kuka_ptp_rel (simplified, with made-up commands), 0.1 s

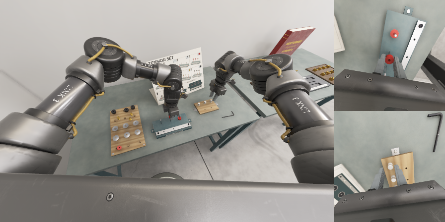R joints 89 14 -128 40 -62 27 14, 677 -307 57, 0 0 -100, -94 -33 0, 29. L joints 94 -4 -114 85 -66 5 110, 494 -10 78, 1 0 -100, -94 -33 0, 23. Torso joints 807. Base. Camera 123 2 643, 59 2 -81, 3 -100 0

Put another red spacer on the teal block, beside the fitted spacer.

L: PTP_REL {A1 -0.37, A2 -0.12, A3 -0.21, A4 -0.36, A5 0.19, A6 -0.20, A7 -0.21}
L: GRIP(0.0)
